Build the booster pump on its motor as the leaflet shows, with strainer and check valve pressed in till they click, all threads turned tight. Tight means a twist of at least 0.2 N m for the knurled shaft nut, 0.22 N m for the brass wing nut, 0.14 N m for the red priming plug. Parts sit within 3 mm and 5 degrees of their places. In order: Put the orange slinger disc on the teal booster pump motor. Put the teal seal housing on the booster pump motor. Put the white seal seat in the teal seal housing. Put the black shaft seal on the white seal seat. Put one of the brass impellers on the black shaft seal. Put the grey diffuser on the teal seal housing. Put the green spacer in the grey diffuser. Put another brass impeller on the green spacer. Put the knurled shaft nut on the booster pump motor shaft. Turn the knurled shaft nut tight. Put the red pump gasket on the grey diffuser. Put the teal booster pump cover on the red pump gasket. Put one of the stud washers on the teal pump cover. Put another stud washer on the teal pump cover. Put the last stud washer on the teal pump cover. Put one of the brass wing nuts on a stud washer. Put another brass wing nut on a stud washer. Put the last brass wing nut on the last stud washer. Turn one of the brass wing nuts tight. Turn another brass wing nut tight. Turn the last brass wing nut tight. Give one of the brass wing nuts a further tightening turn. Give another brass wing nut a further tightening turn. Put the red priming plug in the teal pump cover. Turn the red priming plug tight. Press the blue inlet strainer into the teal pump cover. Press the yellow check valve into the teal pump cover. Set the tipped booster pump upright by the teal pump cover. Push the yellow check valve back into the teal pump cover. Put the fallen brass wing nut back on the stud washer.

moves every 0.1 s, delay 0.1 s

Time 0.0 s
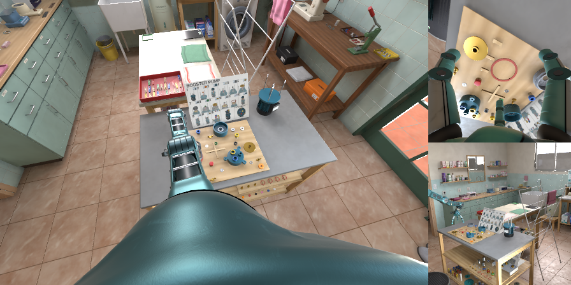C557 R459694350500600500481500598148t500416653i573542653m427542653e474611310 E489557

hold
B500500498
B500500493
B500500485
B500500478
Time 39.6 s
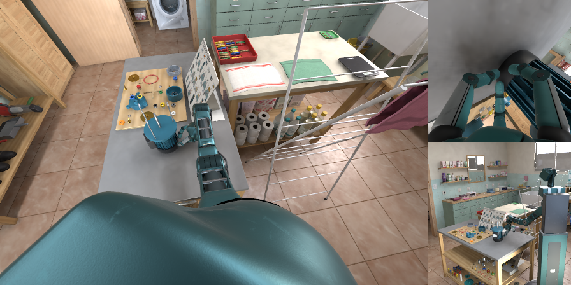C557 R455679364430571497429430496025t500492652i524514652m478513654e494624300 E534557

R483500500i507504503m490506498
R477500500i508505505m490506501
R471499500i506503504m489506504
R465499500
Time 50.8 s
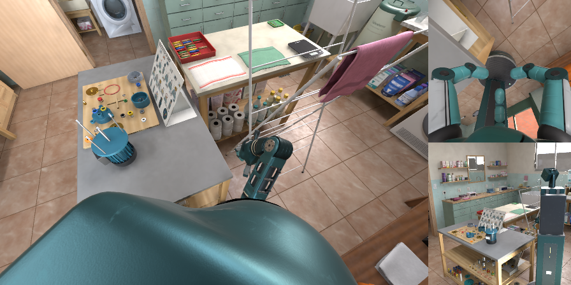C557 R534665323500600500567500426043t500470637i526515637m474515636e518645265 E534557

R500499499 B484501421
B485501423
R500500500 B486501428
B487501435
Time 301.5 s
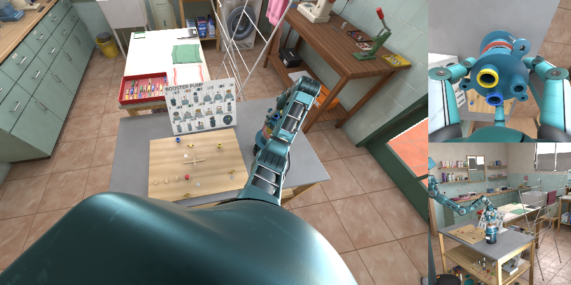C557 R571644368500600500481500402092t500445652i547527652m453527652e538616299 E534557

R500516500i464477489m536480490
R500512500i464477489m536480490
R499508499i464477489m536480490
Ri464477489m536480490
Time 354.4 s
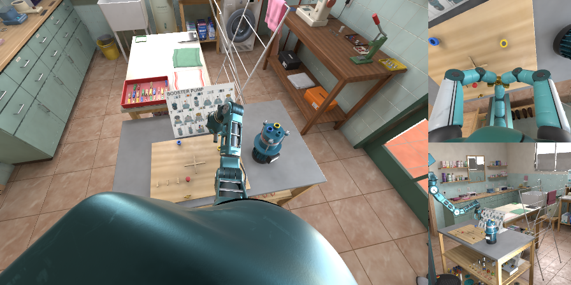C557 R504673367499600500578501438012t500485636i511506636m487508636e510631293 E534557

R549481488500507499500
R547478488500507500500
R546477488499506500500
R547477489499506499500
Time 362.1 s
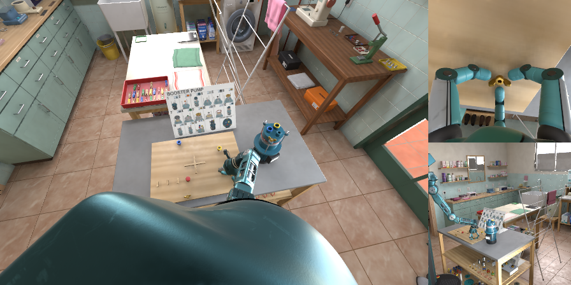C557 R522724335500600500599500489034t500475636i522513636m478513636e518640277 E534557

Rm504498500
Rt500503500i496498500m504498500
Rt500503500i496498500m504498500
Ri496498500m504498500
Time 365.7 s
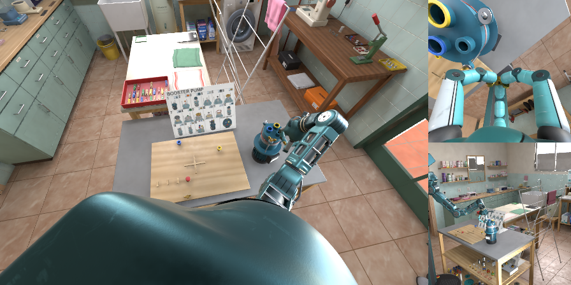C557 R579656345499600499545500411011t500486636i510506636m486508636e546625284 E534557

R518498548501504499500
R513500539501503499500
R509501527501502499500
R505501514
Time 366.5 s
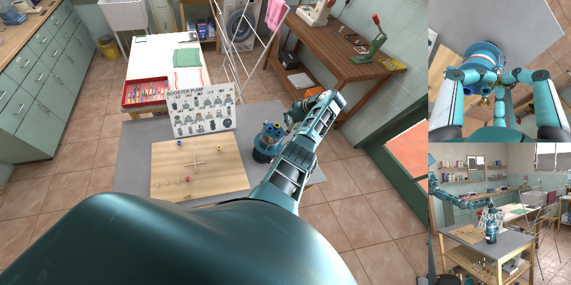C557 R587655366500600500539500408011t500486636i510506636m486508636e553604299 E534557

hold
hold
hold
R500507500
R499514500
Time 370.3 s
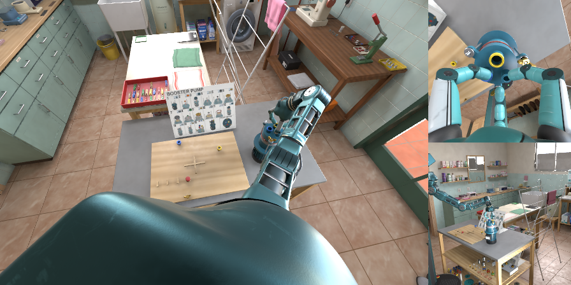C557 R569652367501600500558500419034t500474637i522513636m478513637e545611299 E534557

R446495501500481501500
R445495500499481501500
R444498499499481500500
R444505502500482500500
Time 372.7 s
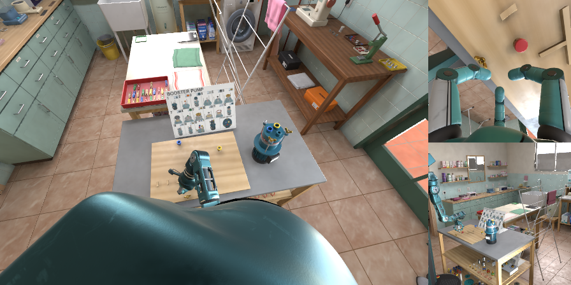C557 R468710311500600500576500565034t500474637i522513636m478513637e500646260 E534557

R486516480500490501500
R493508490
hold
hold
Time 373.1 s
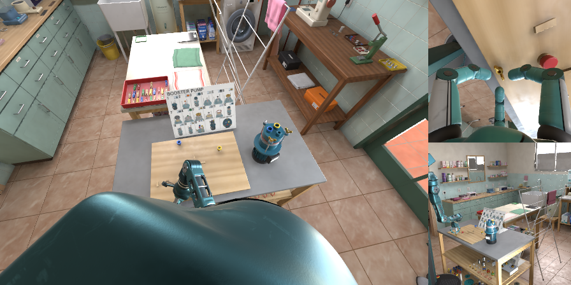C557 R463716304500600500567500574034t500474637i522513636m478513637e499647256 E534557

R500500500500500500500
R500502500
R499510500
R499518500
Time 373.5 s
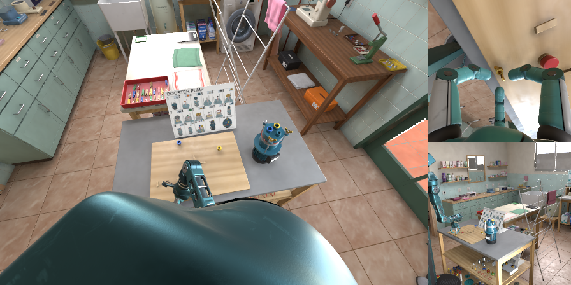C557 R463717304500600500567500574034t500474637i522513636m478513637e499647256 E534557

R500519500
R500515501
R500508500
hold
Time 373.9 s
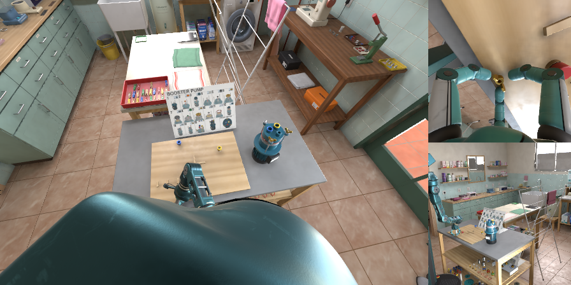C557 R462724304500600500567500574034t500475637i522513636m478513636e498647258 E534557

hold
Rt500505500i496498500m504498500
hold
Rm504498500
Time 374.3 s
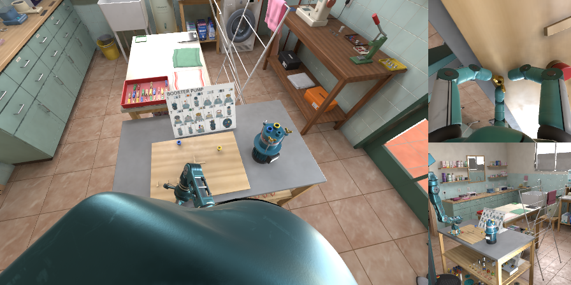C557 R462724304500600500567500574031t500477636i521512636m479512636e498647258 E534557

Rt500503500i496498500m504498500
Rt500503500i496498500m504498500
Rt500503500i496498500m504498500
Rt500503500i496498500m504498500
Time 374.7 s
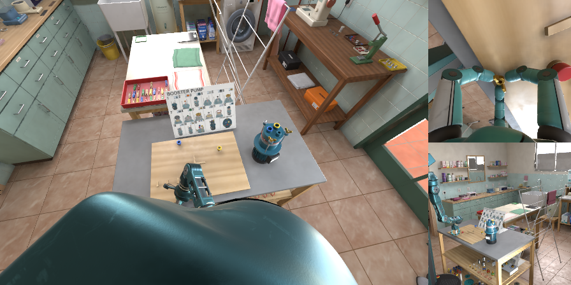C557 R462724303500600500567500574021t500481636i516509636m484509636e498647258 E534557

Rt500504500i496498500m504498500
Ri496498500m504498500
Rt500504500i501500500m499500500
Rt500500499i498499499m501499499
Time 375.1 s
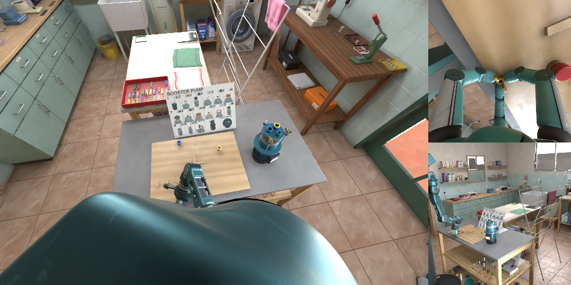C557 R462724304500600500567500574015t500485637i514508637m487508637e498647258 E534557

Rt500501498i495497497m504498497
Rt500501498i493496496m506497496
Rm505497497
Rt500502499
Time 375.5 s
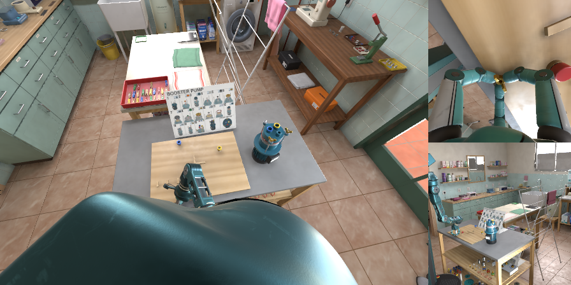C557 R462724303500600500567500574013t500485635i513508636m488507635e498647258 E534557

Rt500503499
hold
hold
R501494501500501500500
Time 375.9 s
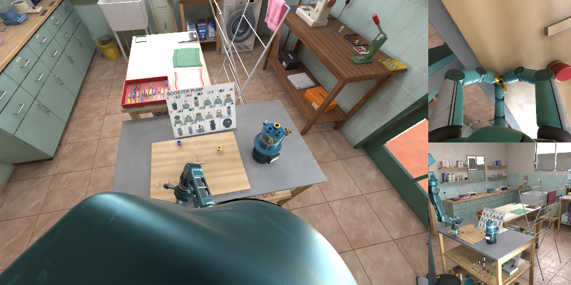C557 R462724303500600500567500574013t500486636i513508636m488507635e498647258 E534557

R503487503500502500500
R508481507500506500500
R513478511500511500500
R519474516500515500500
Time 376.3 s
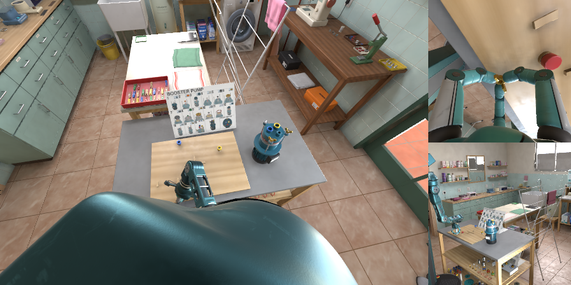C557 R465718305500600500572500569013t500486636i513508636m488507635e499647257 E534557

R522471519500517500500
R524470520500518500500
R524470520500519499500
R524470520500519499500
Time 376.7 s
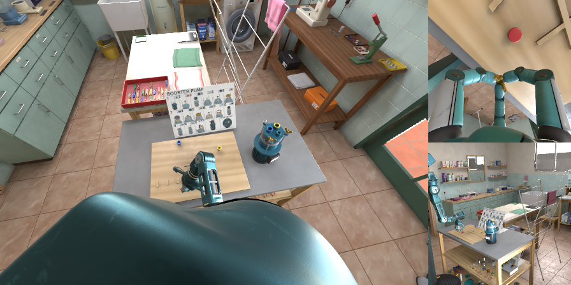C557 R474706313499600500587500549013t500486636i513508636m488507635e502647257 E534557

R524470521500518500500
R524470521500518500500
R525470521500518500500
R526470522500518499500
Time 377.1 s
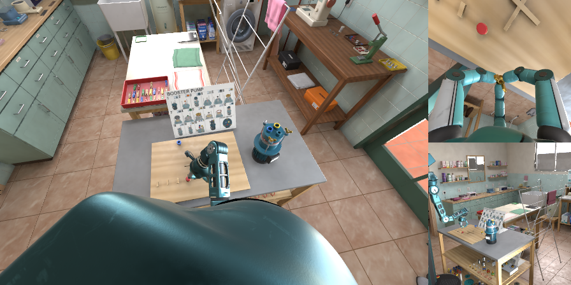C557 R484693322499600500597501524013t500486636i513508636m488507635e504646261 E534557

R526471523500518499500
R527471524500519500500
R528470525500519500500
R530470527500518499500
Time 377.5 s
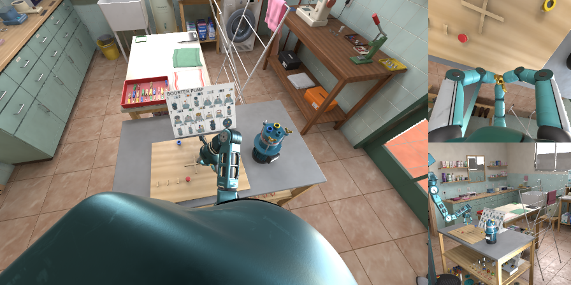C557 R496680332499600500600501496013t500486636i513508636m488507635e507644268 E534557

R532470529500518499500
R534471529500517500500
R535470528500517500500
R538471526500517500500
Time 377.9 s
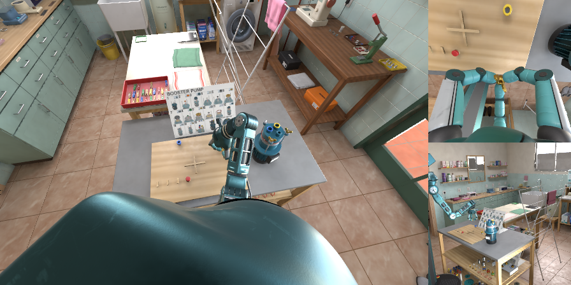C557 R510667344499600500596501471013t500486636i513508636m488507635e513639279 E534557

R539474525500517499500
R541480527500518499500
R543485529500518499500
R544491531501518500500
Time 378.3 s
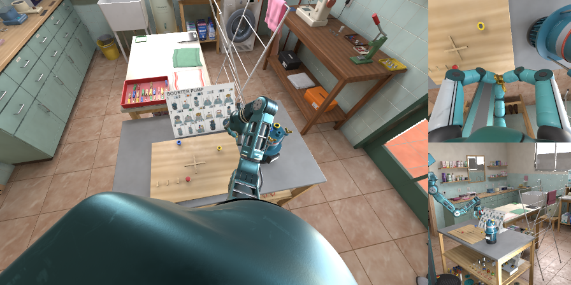C557 R527658356500600499584500446013t500486636i513508636m488507635e521631290 E534557

R544494532501518500500
R544497531501518499500
R544498532501518499500
R542499531501517499500
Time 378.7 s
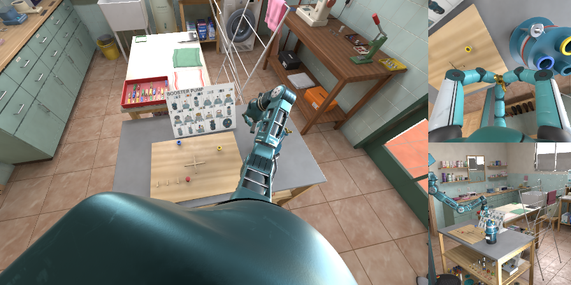C557 R545655369499600499567500426013t500486636i513508636m488507635e531620299 E534557

R540499529501516499500
R532500524501513499500
R522500517501509499500i494498497m505498498
R511500509
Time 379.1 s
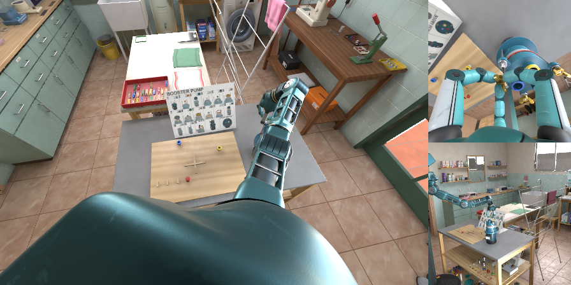C557 R561655380499600499550500413013t500486636i513508636m488507635e539605306 E534557

hold
hold
Ri494498497m505498497
R500502500i494498497m505498497
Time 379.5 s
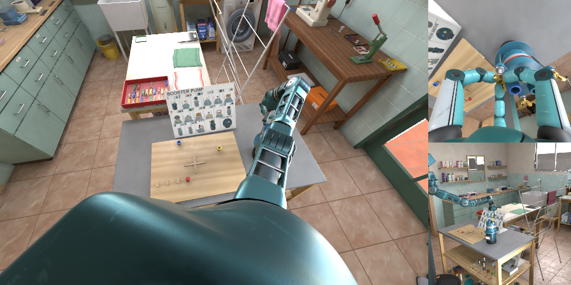C557 R562655382500600500548500412013t500486636i514508636m488507636e541602308 E534557

R500508500i494498497m505498497
R500513500i494498497m505498497
R499513500i494498497m505498497
R500509500i493498496m505499496
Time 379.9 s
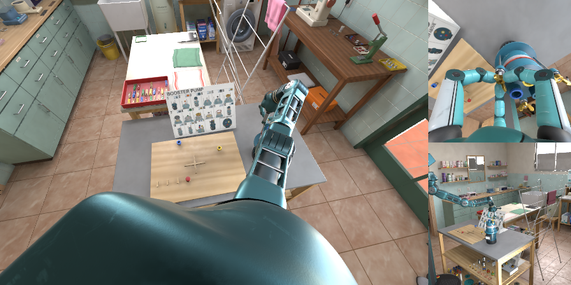C557 R562659382500600500548500412013t500486636i514508636m488507636e540602308 E534557

R500504500i493498496m505499496
R500501500i493498496m505499497
Ri494498497m505499498
Ri494498497m505499498
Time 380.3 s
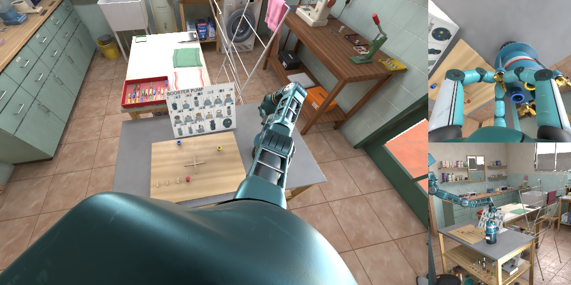C557 R562660382500600500548500412012t500486636i514508636m488507635e540602308 E534557

Ri493498496m505499497
R500502500i493498496m505499497
R500504500i493498496m505499497
R500503500i494498496m505499497
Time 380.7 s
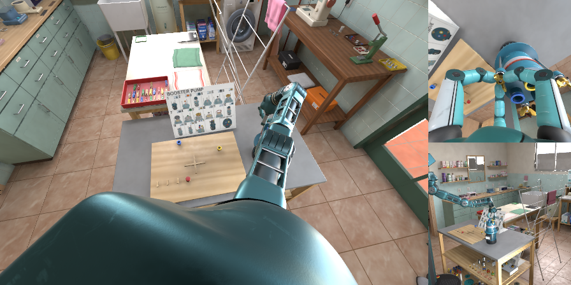C557 R562661382500600500548500412012t500486636i514508636m488507635e540602308 E534557

Ri494498497m505499498
Rt500501499i494498497m505499497
Ri494498497m505499497
Ri495498498m504499498
Rt500501500i498499500m501500500
Rt500499500i501500500m499500500
Rm499501500
Rt500498500i502501500m498501500
Rt500497500i502501500m498501500
Rt500493500i505503499m494503500
Rt500490500i507504499m491505500
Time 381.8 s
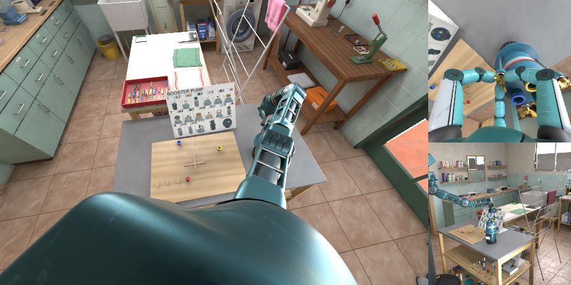C557 R562661382500600500548500412017t500484636i516509637m486508636e540602308 E534557

Rt500493501i505503500
Rm496502501
hold
hold
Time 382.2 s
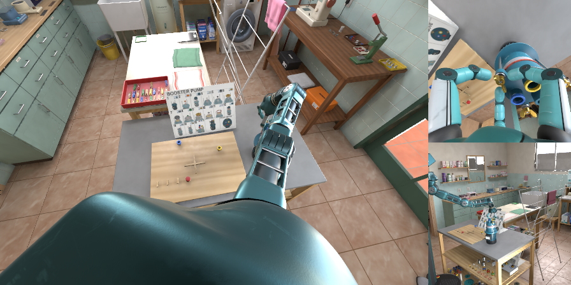C557 R562662382500600500548500412033t500475637i521512636m478513637e540602308 E534557

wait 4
R500498500
R500489500
R500479500
R500475499
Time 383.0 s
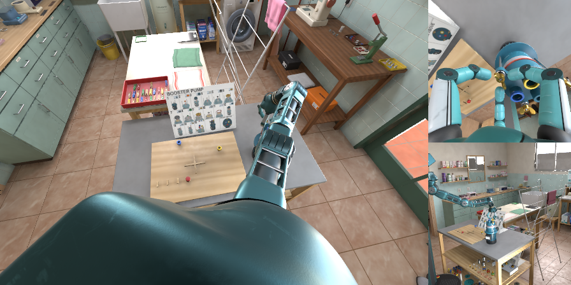C557 R562660382500600500548500413033t500475637i521512636m478513637e540602308 E534557

R500477499
R500486500
R500495500
hold
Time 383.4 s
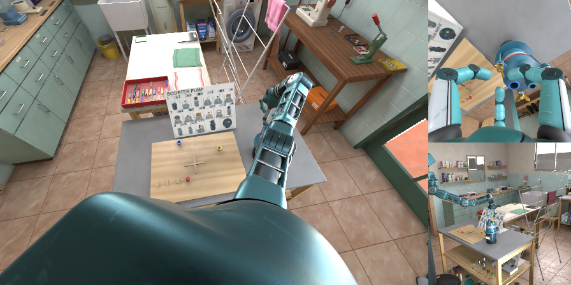C557 R562651382500600500548500412033t500475637i521512636m478513637e541601308 E534557

hold
Rt500497502i503501502m498501502
Rt500485511i513508511m487507511
Rt500467516i532518517m469518517
Rt500454514i542524514m458524514
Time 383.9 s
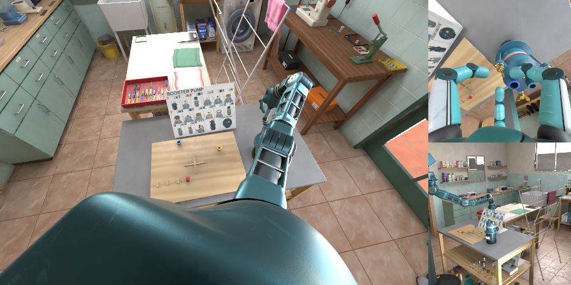C557 R562651382500600500548500412049t500467643i528516643m472516643e541601308 E534557

Rt500460506i538522506m462522505
Rt500472500i524514500m475514499
Rt500486498i511506498
Ri504502499
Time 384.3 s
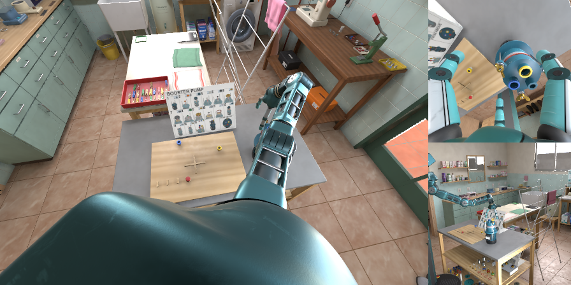C557 R562651382500600500548500412146t500420654i571541653m429541653e541601308 E534557

hold
R501496496499502500500t500509500i496498500m505497500
R502490488498506499500t500508500i491495500m510494500
R504489479495507498500t500505500
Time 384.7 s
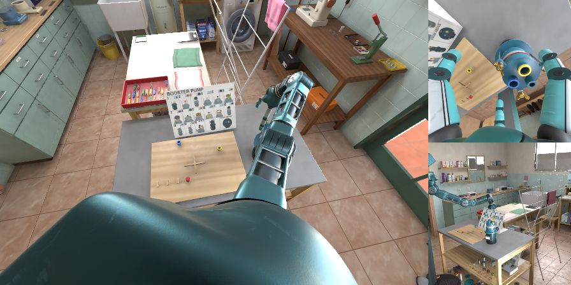C557 R563650380500600499546499411145t500421653i570541653m430541653e540602308 E534557

R505493472490507496500t500502500i497498500m503498500
R505496472487506495500t500501500i499499500m501499500
R503499478488504495500
R502500487492502497500t500501500i501500500m500500499
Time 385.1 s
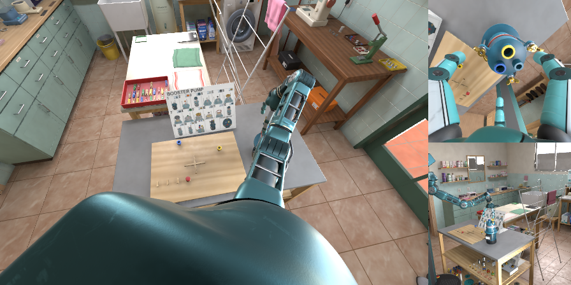C557 R565647369506599486537485408133t500425653i565537653m436537653e539607306 E534557

Rt500503501i495497501m505497501
Rt500502500i499500500m500500499
R500500500500500499500t500502500i497498500m504498501
Rt500506500i493496501m507496501
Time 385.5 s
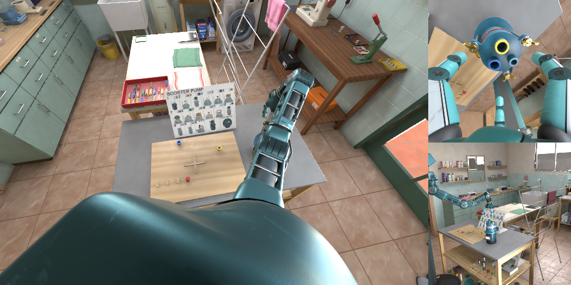C557 R565647367507598481536479409128t500427653i562536653m438536653e539607306 E534557

Rt500500499i501501499m498501500
R500502500
R500507500
R500511500t500498500
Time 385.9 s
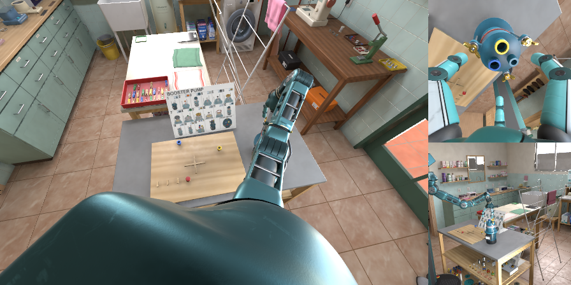C557 R565647367508598481536479409127t500428652i562536653m438536653e538607306 E534557

R500511500
R503507503
R507504507
R512501507
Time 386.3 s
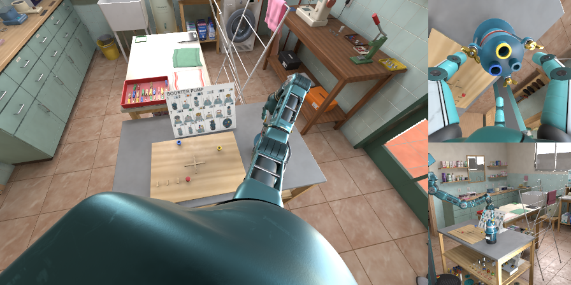C557 R566651368508598480536479409130t500426652i563536652m437537653e538608306 E534557

R516500504
R518500498
R517500492t500501500
R512500486
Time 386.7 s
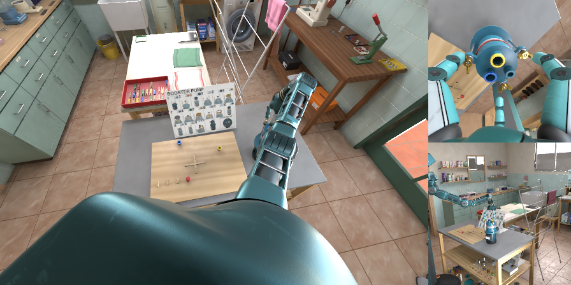C557 R572652368508598481536479409131t500424652i563536652m437537653e542602307 E534557

R506500483t500504501
R499500482500501500500t500505501
R492500483t500506501
R486500488t500506501
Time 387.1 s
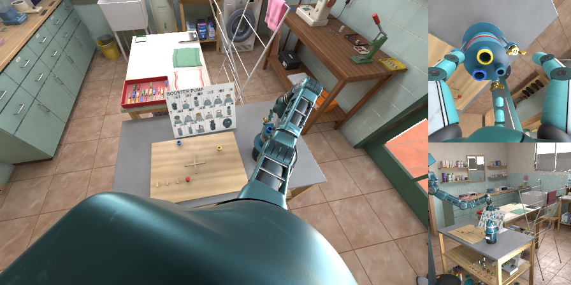C557 R573652362508598481535480409132t500424652i563536652m437537653e542608303 E534557

R482500495t500505501
R482500502t500503501
R484501509
R489501514t500498500
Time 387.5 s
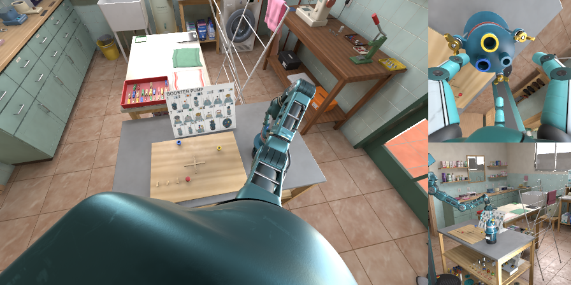C557 R567652361508598481535479409126t500432653i563536652m437537653e539613301 E534557

R495500517t500496499
R502500517t500494499
R508500516t500493499
R513500512t500491499
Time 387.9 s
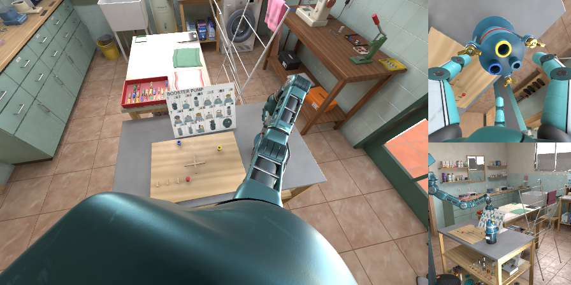C557 R565652367507598480535479409126t500432653i563536652m437537653e538609305 E534557

R518500506t500492499
R519500499t500494499
R518500492t500498499
R513500487
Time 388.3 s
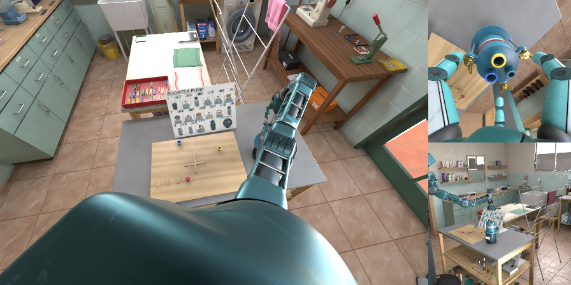C557 R571652368507598480536479409133t500422652i563536652m437537653e542603307 E534557

R507500483t500503500
R500500482t500506501
R493499484t500508501
R487500488t500509502
